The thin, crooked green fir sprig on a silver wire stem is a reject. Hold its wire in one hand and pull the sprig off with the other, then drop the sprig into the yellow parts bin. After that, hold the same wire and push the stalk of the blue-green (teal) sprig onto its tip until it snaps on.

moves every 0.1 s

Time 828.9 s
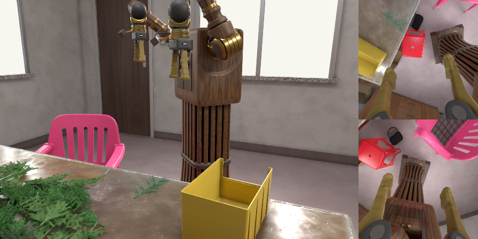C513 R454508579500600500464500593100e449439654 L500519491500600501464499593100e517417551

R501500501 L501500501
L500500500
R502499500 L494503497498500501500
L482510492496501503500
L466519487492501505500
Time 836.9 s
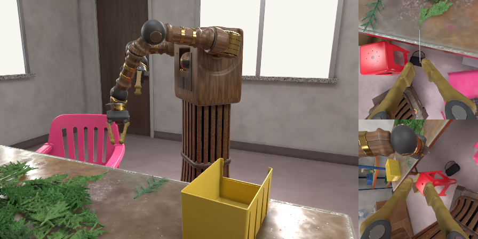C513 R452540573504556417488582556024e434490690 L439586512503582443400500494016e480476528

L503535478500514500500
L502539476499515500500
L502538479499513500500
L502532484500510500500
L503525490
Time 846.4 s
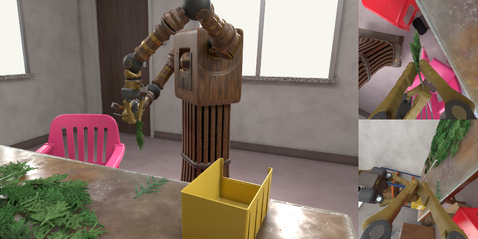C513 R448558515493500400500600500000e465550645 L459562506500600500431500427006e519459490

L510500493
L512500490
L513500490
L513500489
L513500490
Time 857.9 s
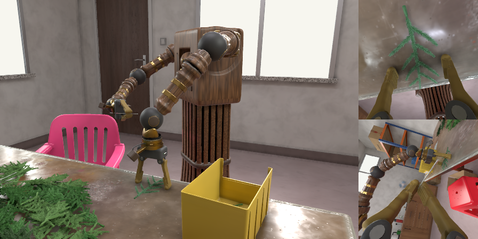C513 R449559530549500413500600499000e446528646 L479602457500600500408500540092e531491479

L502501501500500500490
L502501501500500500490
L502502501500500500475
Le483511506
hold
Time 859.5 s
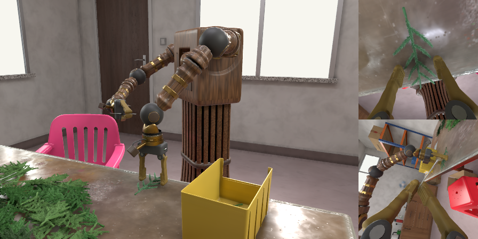C513 R449559530549499413500600500000e446528646 L480597458500600500409500542063e532488479

L510457531500517500500
L514456547500526500500
L518457559500534500500
L521459568500538499500
L522461572500541499500
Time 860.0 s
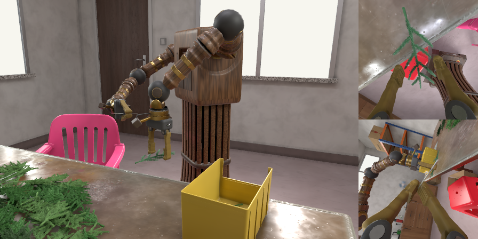C513 R449559530549499413500600499000e446528646 L484581477500600500431499572063e543475477

L523462574500542499500e502474505
L523462575500543499500e497476506
L523462575500543499500
L523463574500542499500
L519465571500540499500
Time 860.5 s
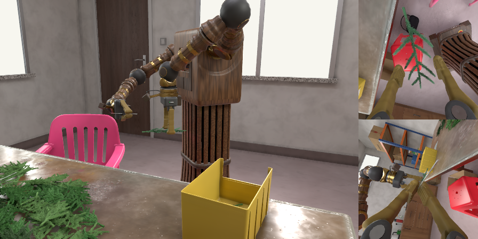C513 R449559530549499413500600500000e446529646 L491567506500600500479500598063e548466479

L514469565500537499500
L504475554500530499500
L494481542501522499500
L486489529501514499500
L481494518
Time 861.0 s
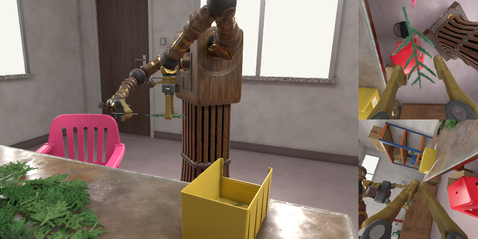C513 R449559530549500413500600500000e446529646 L490559524500600500513500599065e538457483

L483498510
L487499505
L493499502
L497499501
hold
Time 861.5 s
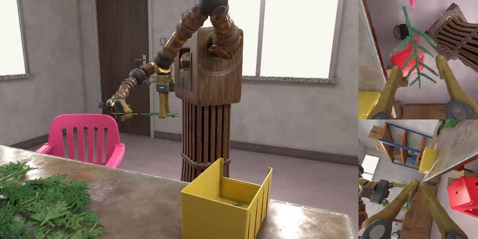C513 R449559530549500413500600500000e446529646 L485558525501600500515500599072e532456486

hold
hold
hold
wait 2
L502501500
hold
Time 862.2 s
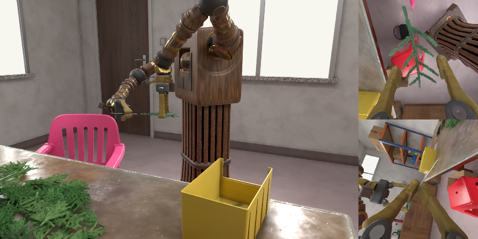C513 R449559530549500413500600500000e446529646 L485559525501600500515499599075e532456486

hold
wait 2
L499499500
L496499500
L495499500
L496500501
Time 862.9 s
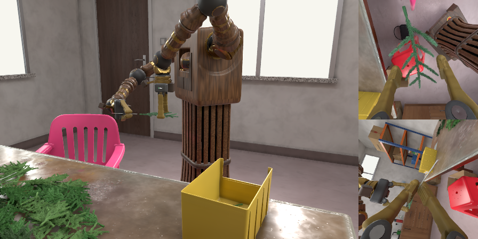C513 R449559530549500413500600500000e446529646 L484559525501600500515500599075e531456486

hold
hold
hold
hold
L500499500
L499498500
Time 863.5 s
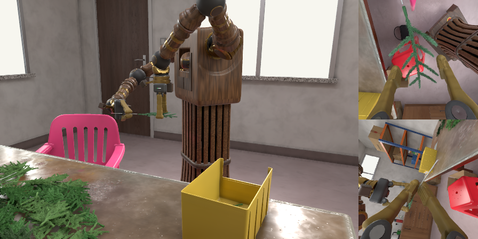C513 R449559530549500413500600500000e446529646 L483559525501600500515499599075e530456486

hold
L500499501
L501499501
L501499501
L501499500
hold
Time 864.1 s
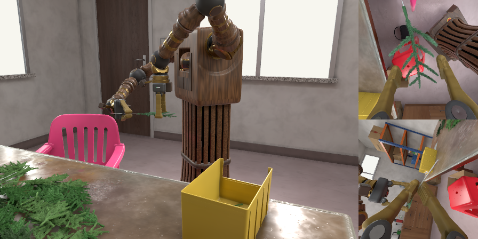C513 R449559530549500413500600500000e446529646 L482558525501600500515499599075e530456487

L501500500
L502501500
L502501501
hold
L502499502
hold
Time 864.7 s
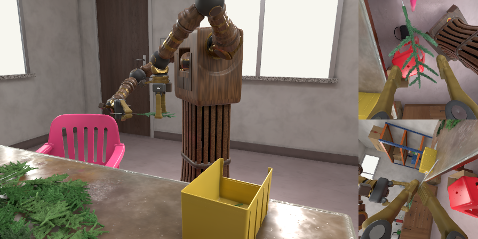C513 R449559530549500413500600500000e446529646 L482559525501600500515499599075e529456487

L501498500
hold
L501499499
L501500499
L501500500
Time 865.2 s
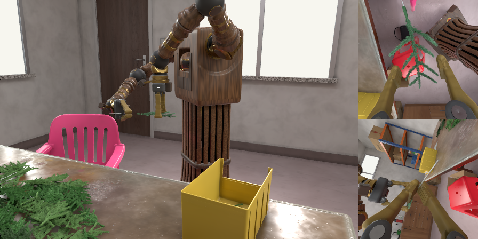C513 R449559530549500413500600500000e446529646 L482558525501600500515499599075e529456487

L500500501
hold
hold
hold
hold
L500500501
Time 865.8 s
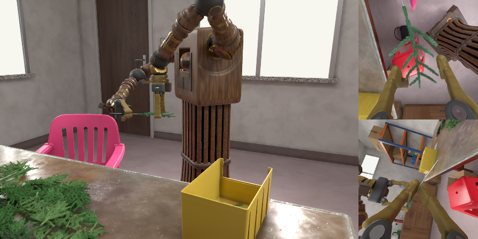C513 R449559530549500413500600500000e446529646 L481558525501600500515499599075e529456487

L498500501
L496500502
L494499502
L494499502
L493499502
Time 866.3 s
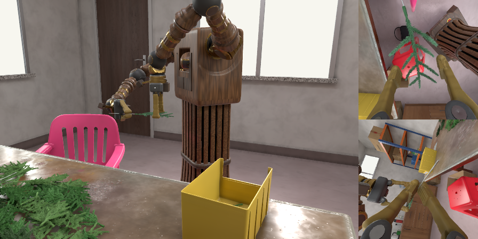C513 R448559531549500413500600500000e445528646 L479559526501600500515499599075e527456488

L494499502
L494499501
L495499501
hold
hold
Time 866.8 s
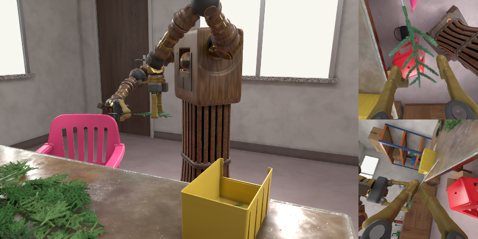C513 R447559531548500412500600500000e445528646 L478559526502600500515499599075e526456488

hold
L501499500
L505499500
L508499499
L508499499
L507499499
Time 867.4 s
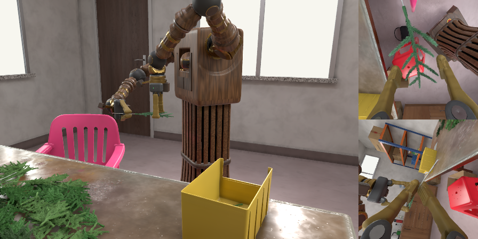C513 R448559530549500413500600500000e445528646 L480559526501600500515499599075e527456488

hold
hold
hold
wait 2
R501499503500500500534 L502499501
R499498506 L501499501
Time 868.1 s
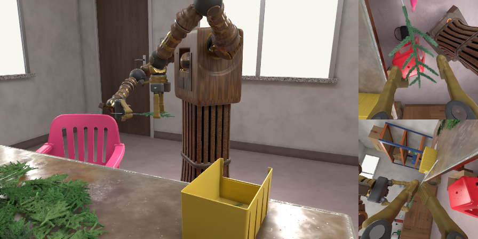C513 R449559530549500413500600500002e446529646 L480559525501600500515499599075e528456487

R496498512
R489498524
R482499537 L501500499
R474499551 L501503492500496500500
R470498559 L501507482500490500500
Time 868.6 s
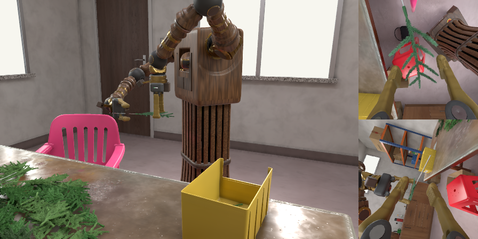C513 R444559539549500413500600500040e443528654 L480559525501600501514499599075e528456487

R470498559 L501513463499479500500
R473498552 L502520445499469500500
R481499538 L502525430499462500500
R490499524 L502528422499458500500
L502529418499455500500
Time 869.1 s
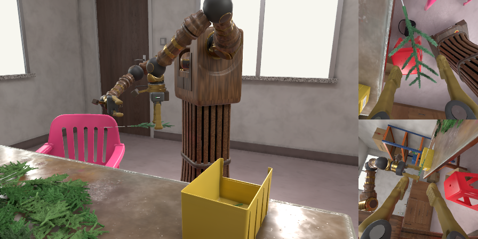C513 R433559557549500413500600500040e440525667 L480565509501600501482499598075e536462482

R500499505 L502529416499454500500
L503529415499453501500
L503529415498453501500
L503531418498455500500
L502533425498459500500
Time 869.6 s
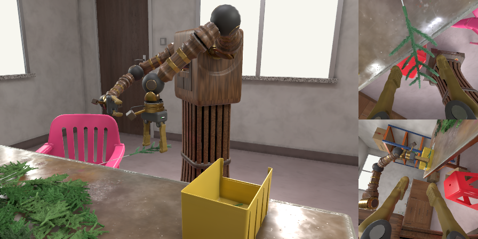C513 R433559559549500413500600500040e440524668 L480578473501600501425500566075e540473478

L501540442499468500500
L501547460499478501500
L502548479499487501500
L501545492
L501533499
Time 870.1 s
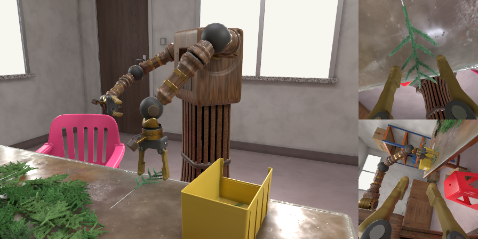C513 R433559558549500413500600500040e440524668 L480595457501600501408500540075e533486479

L501521502
hold
L502503502499500500512
hold
hold
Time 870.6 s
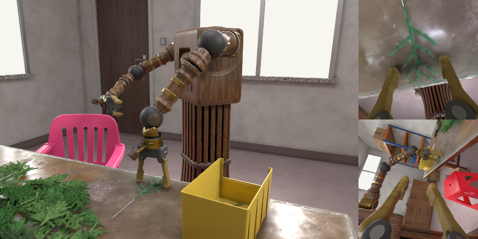C513 R433559559549499413500600499040e440524668 L480601457500600500408500539087e530490479

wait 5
L502497501
L501497501
hold
hold
hold
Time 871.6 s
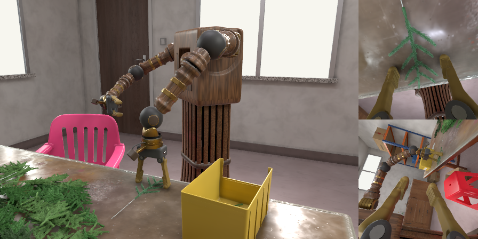C513 R433559558549499413500600499040e440525668 L479601457500600500408500539087e530490479

hold
L502491502
L501482503
L499466504
L497453506
L495439507500500500500
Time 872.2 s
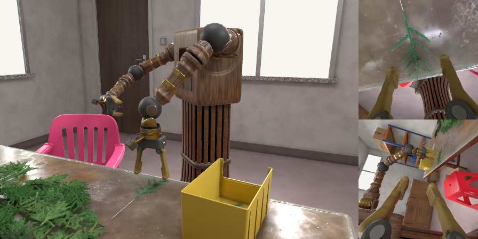C513 R433559558549499413500600499040e440525668 L478592458500600500408500539087e533485479

L495432508e503467502
L494430508
L495434508
L497446507
L499460505
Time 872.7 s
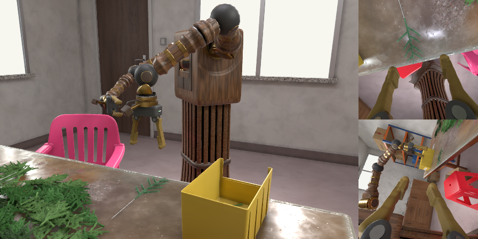C513 R433559559549499413500600499040e440525668 L475568461499600500408500539087e540471479

L501476503
hold
hold
L502497500
hold
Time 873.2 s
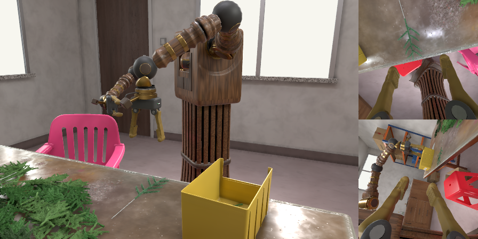C513 R433559558549499413500600500040e440525668 L475564461500600500408500539087e542469479

hold
hold
hold
hold
hold
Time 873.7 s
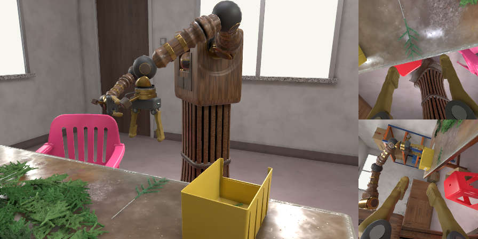C513 R433559559549499413500600500040e440524668 L475564461500600500408500539087e542469479

hold
hold
hold
hold
hold
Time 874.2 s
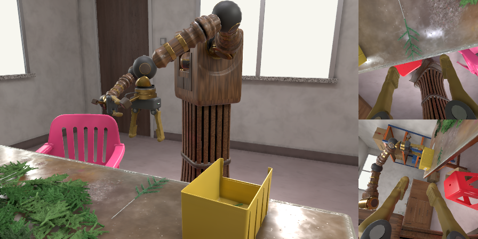C513 R433559559549499413500600500040e440524668 L475564461500600500408500539087e542469479

done
